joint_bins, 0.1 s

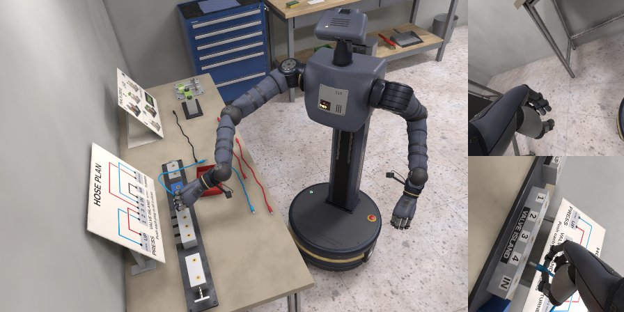R joints 73 26 -80 61 4 -68 15, 774 -324 950, 25 -87 -42, 96 28 0, 1, tips 18 34 106, 22 56 108, 6 45 62, -10 44 56, -22 42 51. L joints -51 5 27 120 44 -41 -32, 201 363 659, 0 0 -100, -100 0 0, 15, tips 15 -32 124, 21 -62 125, 4 -62 126, -12 -63 122, -28 -65 109. Torso joints 671. Base. Camera 1255 518 1936, -53 -53 -66, -61 78 -13

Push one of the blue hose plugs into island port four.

128 128 128 128 128 128 128 0 128 128 128 128 128 128 128 128 128 128 128 128 128 128 128 128 128 128 128 128 128 128 40 128 128 128 128 128 128 128 128 128 128 128 128 128 128 128 128 128 128 128
